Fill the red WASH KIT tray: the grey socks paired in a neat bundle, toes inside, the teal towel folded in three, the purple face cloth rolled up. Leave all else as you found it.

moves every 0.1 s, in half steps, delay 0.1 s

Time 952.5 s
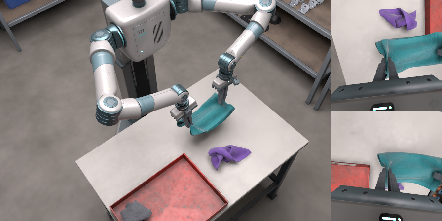C555 R510881491517599500579486560009e427787454 L553881525495599483422486440010e606789600

hold
hold
hold
hold
B500499500
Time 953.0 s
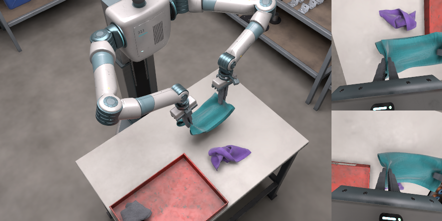C555 R510881491517599500579486560009e427787454 L553881525496599483421486440010e606789600

B501492500
B502480500
B503465501
B503453501
B504444500
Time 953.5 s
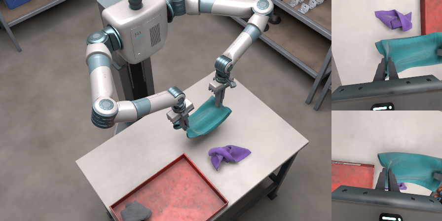C555 R501881483517599500579487560009e417787445 L544881517495598483421486440010e596789591

B505440500
B505440501
B505444501
B504452500
B503464500
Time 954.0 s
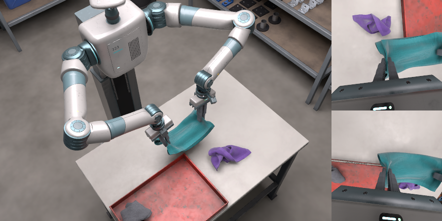C555 R477881462517598500578486560009e395787425 L521881495496599484421487440010e574789571

B502477500
hold
hold
hold
hold
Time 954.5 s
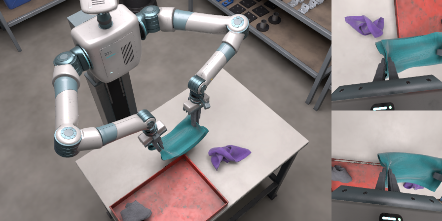C555 R474881459517599500578487561009e391787421 L518881492496598483422486440010e570789568

hold
hold
hold
hold
hold
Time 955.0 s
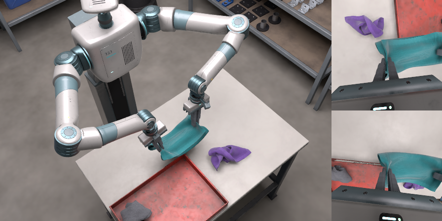C555 R473881458517599500578486560009e391787421 L517881492496599483421486440010e569789567

hold
hold
hold
R497498493 L497498493
R493498456498500500500 L493496456498500500500
R486496411497502497500 L486496411497500497500
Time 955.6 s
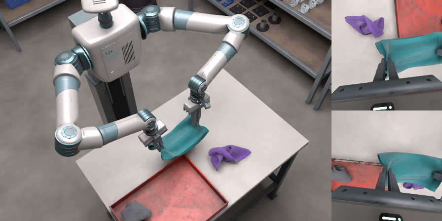C555 R473881458517599500578486561009e390787420 L517881491496598483421486440010e569789566

R482496375 L482496375
R477496356495502495500 L477496356495500495500
R477496350 L477494350e441506383
R479494350495502497500e449504497 L479494350493500496500e438510387
R481494351495502497500e458504497 L480494353493500496500e430510389
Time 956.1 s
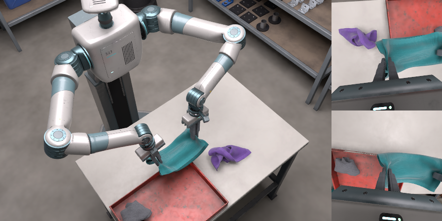C555 R470881433519598498578486560009e377788419 L514881467498598482421487440010e560790545

R481492351493502496500 L480494353493500496500e427516392
R480494353493502494500 L481494351493498496500e420516395
R482498353493502494500 L485496352493498496500
R496506356493502494500 L496504356491498494500
R513514364491502494500 L513514364489500494500
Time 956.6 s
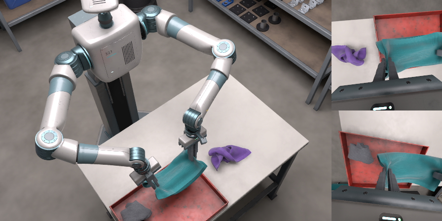C555 R467881404522597495579486560009e371790419 L511880437500598479422487439010e545793525

R535528375489502494500 L537530375488500491500
R552544388487502493500 L554546389486498491500e431560440
R554564411487502493500 L558566412488498491500e437566452
R547580432489502494500 L553582436490498492500e443572461
R532596458491502494500 L539598461491500494500e454580474
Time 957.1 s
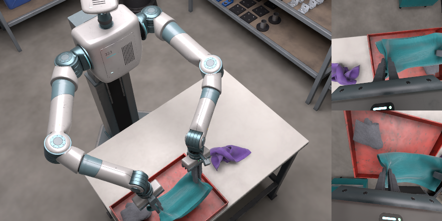C555 R474889381525596490578486560009e382799419 L518888414504596473422486440010e532804513

R515608477 L524610483e461584483
R506616491 L515616497e462586486
R500616498 L509616504e459586489
R500604502 L505606507e457578489
R498586502498502500510 L505588507500500498510
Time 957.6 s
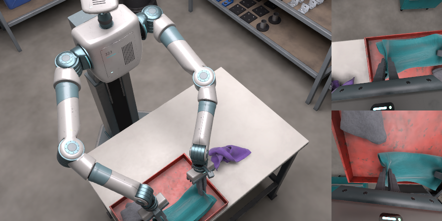C555 R477910376527595487578486561009e388813421 L522910410506595470421486440010e525819511

R494556499498502500507 L506556509500500500506
R490528498498500500515 L510526512500500500512
R487506495 L513506515
R485496495500500500524 L513496515498498500517
R484484497 L511484517
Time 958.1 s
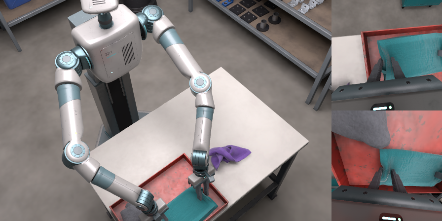C555 R475920375528595486578486561047e389818422 L523919412506595470421486440046e524824512

R484470501 L506470518
R482444506 L502444521
R481422514 L497422526
R481396523e462432488 L491398531500502500500e547428518
R481384533500502502503 L494384540
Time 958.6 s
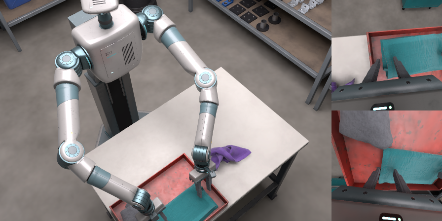C555 R472911375528595486579486560049e382810420 L524911415506595470422486439049e532816516

R485386544502506502500 L506388548502508498500
R489400553503510505503 L524404558505512497497
R498422565505514507500 L553430569509518498500
R507440573506518509500 L577452578509522496500e561466558
R515458581508522512500 L596470588511526496500e563476567
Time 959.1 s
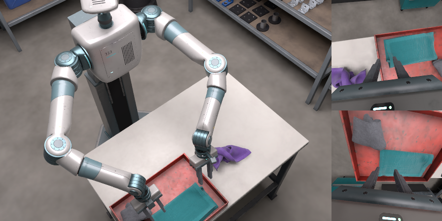C555 R470892384525596486582487556053e377797419 L528893424506596471417489445046e545802525

R519468586508524512504 L609482593511530494496e561482568
R518474588507526514500 L613488596511530494500
R518476590508526512503 L615492596512532492500
R520476588510528510500 L615498596511530494500
R520478586511528506500 L615508596511530494497e544506571
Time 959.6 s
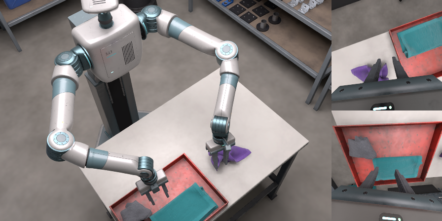C555 R473886400515598487591491540060e384791419 L549890442505597477408496462042e557799540

R521480584514528503500 L611520593509530496500e539512566
R521482582515528497500 L609532591509530496500
R522484580518528494500e512494503 L608544586507530497500
R522486578521530488500 L607554584506528499497
R523486576521530486500 L607562584504528499500
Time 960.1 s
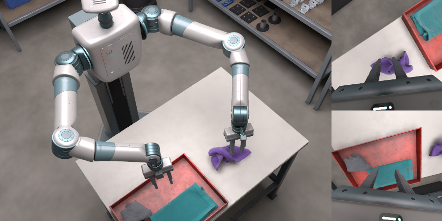C555 R478883416513599494597488521060e387789420 L571895459503598482402500481036e564803554

R521488572521528486500 L599562580504526499500
R515490554517520489500 L571546558502520498500
L540526535
hold
L503500505
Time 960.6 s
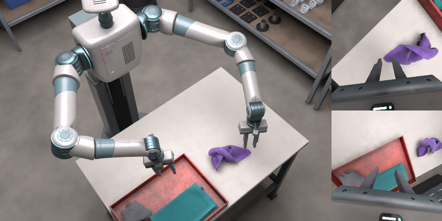C555 R481881427520598502598480505060e386790420 L586905471501599484400500495036e567809561

hold
hold
L502530498502504500500e486520470
L507562495502508500500e477540462
L507584495504510501500
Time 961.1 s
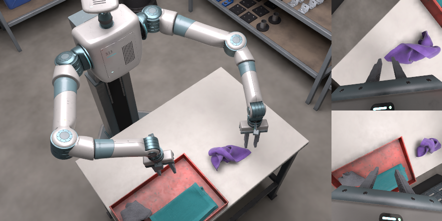C555 R481881427520598503598480504060e386790420 L587907471500599484400500496036e566811559

L507584495
L505568497
L500554500500502498500
L500536502
L498520502
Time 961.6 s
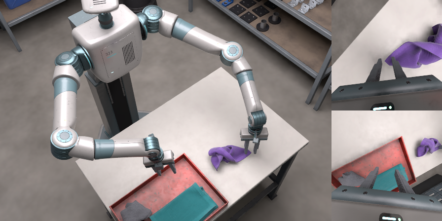C555 R481881427520598503598480504060e386790420 L588922470499599486400499500036e562820553

hold
L500508502500500500464
hold
hold
hold
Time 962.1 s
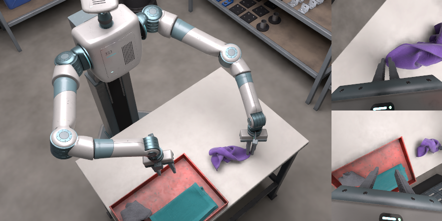C555 R481881427520598503598480504060e386790420 L588922470499599486400499501004e561821553

L499502504
L493478505
L484450507
R500498502 L476422507e520446521
L472410506e519440518
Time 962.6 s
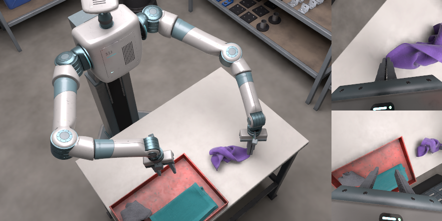C555 R482881427520598503598480504060e386790420 L587919470500599486400500501004e563817556

L478428506500500500500
hold
hold
L498492502500500500500
hold
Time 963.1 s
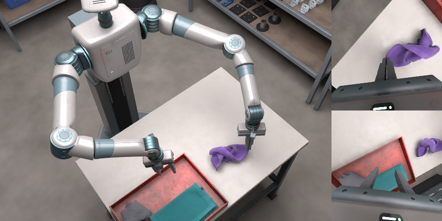C555 R481881427520598503598480504060e386790420 L584909471500599486400500501004e565811558

hold
hold
R503498513509512498500 L492476509500506500500
R511500525519524498500 L487456514502510498500
R517500534527534498500 L482438517502514498500
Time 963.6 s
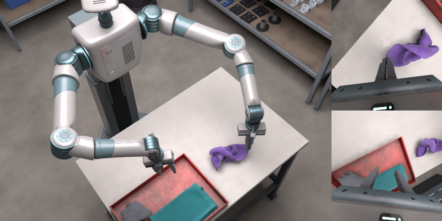C555 R482881428521598504598479501060e386790420 L584907471500599486400500502004e566809559

R518500539531538498500 L478432518502516498500
R520500539531538498500 L477428520502518498500
R518500539531540496500 L475428521502518498500
R520500539531540496500 L475428519502518498500e507456514
R518500539533540497500 L477428520504518499500
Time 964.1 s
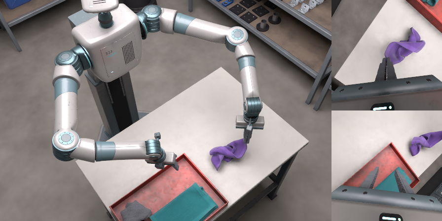C555 R486882435525595518594481473060e386795419 L580894474500599487401502513003e569801565

R518500539533538497500 L477428520504518499500
R518502539533538497500 L477428520504518499500
R518500539531538496500 L477428522502518498500
R520500539531538496500 L477428520502518498500
R522500541531536496500 L475428523502520498500
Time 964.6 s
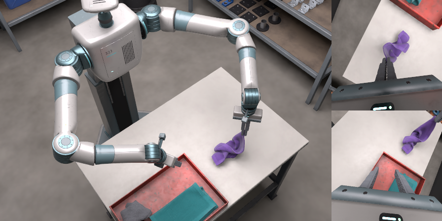C555 R490882442533589531583489445060e384800419 L576881478500599489403502525003e570793569

R524502542532534495500 L474426525504520499500
R527506545530528492500 L469424530505522497500e501458516
R531506547529522488500e495546503 L466422536505526497500e500454518
R534508552528514483500e497558505 L458422542505530497500
R538510553527508477500e500566508 L457420548506532499500
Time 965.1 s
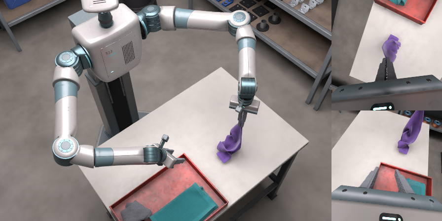C555 R495883450544580541570498429060e383808420 L571867483500600491408503539003e571784574

R541514556528502475500 L452418553506534499500
R545514557526500473500 L449418555506534499500
R547514559526498473500 L449416557506536499500
R547514559526498473500 L449416557506536499500
R547514559527498471500 L449416557506536499500
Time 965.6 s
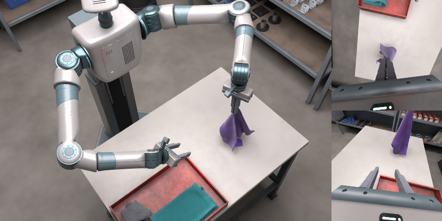C555 R504886461556563554569500428060e384824423 L562851493500600495419503559003e571777582

R545516559527500471500 L449416557506536499500
R545514559527500471500 L449416557508536500500e493458523
R542514554524500472500 L451422555508536500500
R530510541519500479500 L463442541506526499500
R517504524
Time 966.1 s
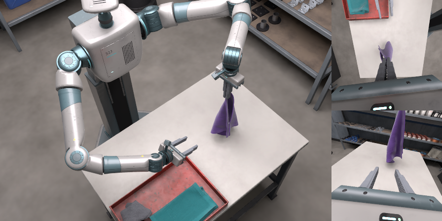C555 R513889472565542564570500429060e386844430 L552835504500600499435501576003e570769588

hold
hold
L498496502
hold
hold
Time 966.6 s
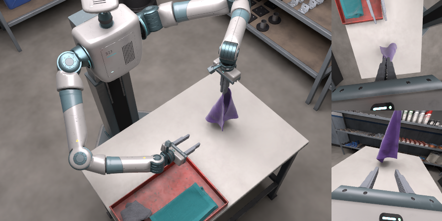C555 R515890474566537565570500428060e386847432 L551833505500600500439500579003e570768588

hold
hold
hold
hold
hold
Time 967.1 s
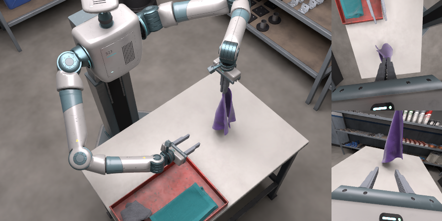C555 R514890474566537565570500428060e386847432 L551833506500600500439500579003e570768589

hold
hold
hold
hold
L498498502500502500500
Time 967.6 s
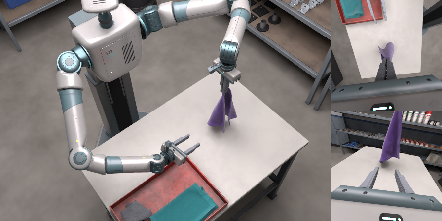C555 R514890474566537565570500428060e386846432 L551833506500600500439500579003e570768588

hold
hold
hold
hold
hold
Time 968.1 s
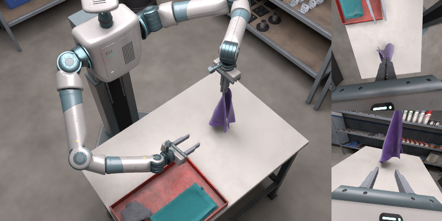C555 R514890474566537565570500428060e386846432 L551833506500600500439500579003e570769589

hold
hold
hold
hold
hold
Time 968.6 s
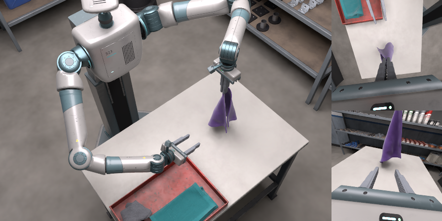C555 R514890474566537565570500428060e386846432 L551833506500600500439500579003e570769589

hold
hold
hold
hold
hold
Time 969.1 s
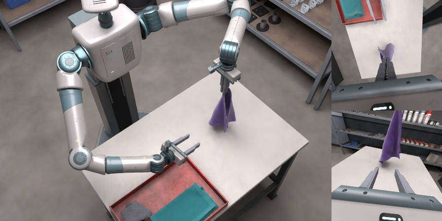C555 R514890474566537565570500428060e386846432 L551833506500600500439500579003e570769589

hold
hold
hold
hold
hold
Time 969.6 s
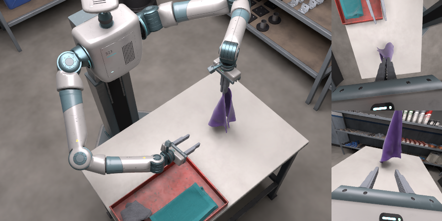C555 R514890474566537565570500428060e386846432 L551833506500600500439500579003e570769589

hold
hold
hold
hold
hold
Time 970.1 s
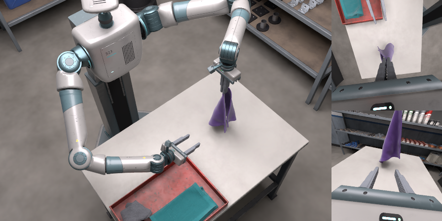C555 R514890474566537565570500428060e386846432 L551833506500600500439500579003e570769589

hold
hold
hold
hold
hold
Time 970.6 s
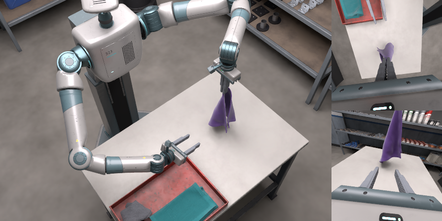C555 R514890474566537565570500428060e386846432 L551833506500600500439500579003e570769589

hold
hold
hold
hold
hold
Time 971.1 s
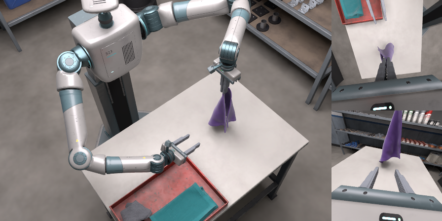C555 R514890474566537565570500428060e386846432 L551833506500600500439500579003e570769589

hold
hold
hold
hold
hold
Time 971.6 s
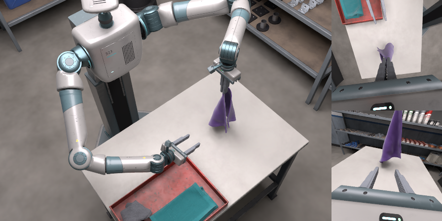C555 R514890474566537565570500428060e386846432 L551833506500600500439500579003e570769589

hold
hold
hold
hold
hold
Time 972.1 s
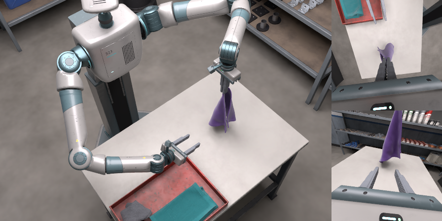C555 R514890474566537565570500428060e386846432 L551833506500600500439500579003e570769589

hold
hold
hold
hold
hold
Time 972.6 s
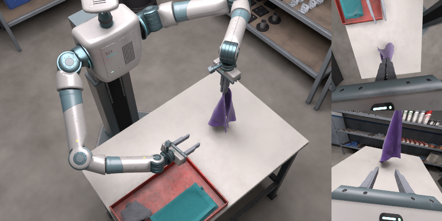C555 R514890474566537565570500428060e386846432 L551833506500600500439500579003e570769589

hold
hold
hold
hold
hold
hold
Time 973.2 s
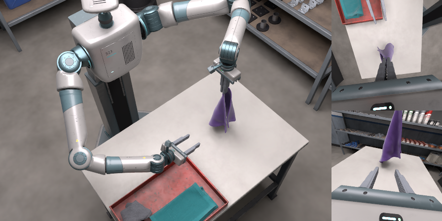C555 R514890474566537565570500428060e386846432 L551833506500600500439500579003e570769589

hold
hold
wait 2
L496496499500502498500
L496496499500504498500
L496498499500512500500
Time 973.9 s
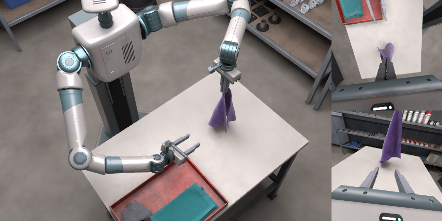C555 R514890474566537565570500428060e386846432 L551833505500600500439500580003e570768588

L498498502500522500500
L498498502500536500500
L498498502500548500500
L498498502500560500500
L498498502500568500500e501508494
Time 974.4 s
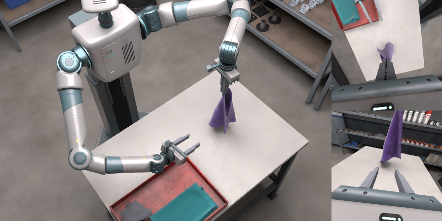C555 R514890474566537565570500428060e386846432 L551832505500600500456500590003e570770588

L498498502500570500500
L498498502500566500500
L498498502500554500500
L498498502500542500500
L498498502500528500500
